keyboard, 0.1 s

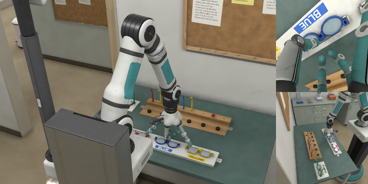R 101 1093 1277, 0 100 0, 45 0 89, 29, tips 0 -23 146, 107 -35 135, 13 18 147, -13 19 146, -110 -36 132. Base. Camera 1146, -3 55 84, 100 5 0

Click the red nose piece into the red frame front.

> d22 r2 w16
